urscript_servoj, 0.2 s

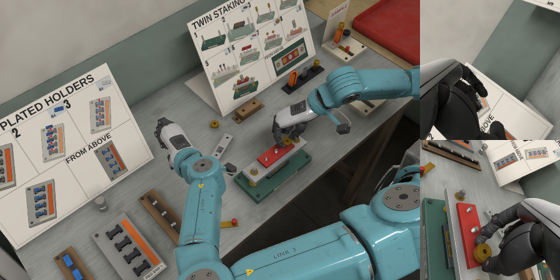R joints 45 12 -62 107 27 -78 26, 414 55 111, 0 0 -100, 70 71 0, 1, tips 3 35 124, 28 57 125, 7 44 73. L joints 62 69 -82 111 -6 -38 77, 565 330 173, 54 10 -84, -83 24 -50, 27, tips 16 -18 106, 16 -76 108, 6 -43 74. Torso joints 349. Base. Camera 29 614 1006, 46 -37 -81, -64 -77 -2
servoj([0.7816, 0.2148, -1.0903, 1.8720, 0.4646, -1.3631, 0.4567]) # right
rq_move(253) # right
set_thumb([0.003, 0.035, 0.124]) # right
set_index([0.028, 0.057, 0.125]) # right
set_middle([0.007, 0.044, 0.073]) # right
servoj([1.0903, 1.2103, -1.4351, 1.9367, -0.1120, -0.6572, 1.3490]) # left
rq_move(184) # left
set_thumb([0.016, -0.018, 0.106]) # left
set_index([0.016, -0.076, 0.108]) # left
set_middle([0.006, -0.043, 0.074]) # left
set_torso([0.349])
set_base([0.000, 0.000, 0.0000])

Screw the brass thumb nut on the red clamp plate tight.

rq_move(255) # right
set_thumb([0.010, 0.040, 0.123]) # right
set_index([0.023, 0.051, 0.123]) # right
set_thumb([0.016, -0.018, 0.107]) # left
set_index([0.016, -0.077, 0.108]) # left
set_middle([0.006, -0.043, 0.075]) # left
set_base([0.000, 0.000, -0.0003])
